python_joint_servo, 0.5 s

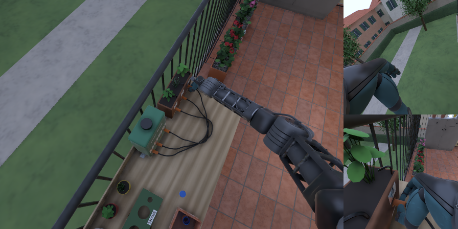R joints 40 30 -57 54 28 -35 93, 683 -292 42, 25 45 -85, 69 -71 -17, 1, tips 16 34 107, 18 56 110, 7 45 63, -10 43 56. L joints -17 130 43 90 113 -74 27, 536 342 717, 0 0 -100, -100 0 0, 96, tips 15 12 123, 21 -106 124, 4 -106 125, -13 -107 122. Torso joints 559. Base. Head -19 66. Camera 216 -20 850, 39 -13 -91, -32 -95 0
right.servo_j([0.695, 0.528, -0.997, 0.937, 0.489, -0.609, 1.625])
right.gripper.move(0.001)
right.move_thumb(0.016, 0.034, 0.107)
right.move_index(0.018, 0.056, 0.110)
right.move_middle(0.007, 0.045, 0.063)
right.move_ring(-0.010, 0.043, 0.056)
left.servo_j([-0.294, 2.263, 0.751, 1.566, 1.974, -1.287, 0.467])
left.gripper.move(0.096)
left.move_thumb(0.015, 0.012, 0.123)
left.move_index(0.021, -0.106, 0.124)
left.move_middle(0.004, -0.106, 0.125)
left.move_ring(-0.013, -0.107, 0.122)
torso.move(0.559)
base.move(0.000, 0.000, 0.000)
head.move(-0.331, 1.149)

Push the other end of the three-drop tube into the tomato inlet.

right.servo_j([0.694, 0.541, -1.006, 0.934, 0.533, -0.591, 1.569])
right.gripper.move(0.000)
right.move_thumb(0.021, 0.058, 0.089)
right.move_index(0.026, 0.028, 0.086)
left.servo_j([-0.294, 2.262, 0.751, 1.567, 1.974, -1.287, 0.468])
head.move(-0.329, 1.149)
